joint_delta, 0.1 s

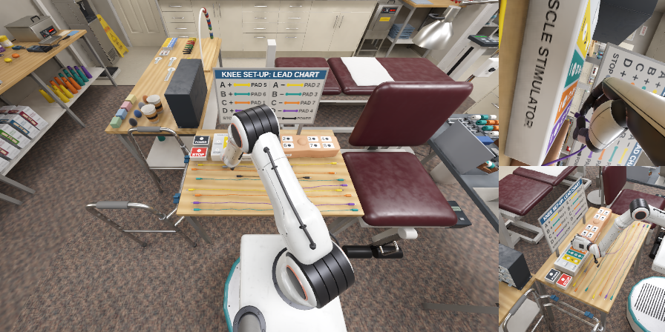R joints -27 56 98 75 -69 -78, 770 112 101, 48 -80 -37, 87 50 5, 0, tips 26 54 155, 26 79 157, 9 64 88, -15 62 78, -32 60 71. Torso joints 567. Base. Head 0 54. Camera 15 158 864, 58 0 -81, 0 -100 0

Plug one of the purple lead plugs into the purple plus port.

R499502498502497496501t502510495i501493496m500500501r499500500l501500500
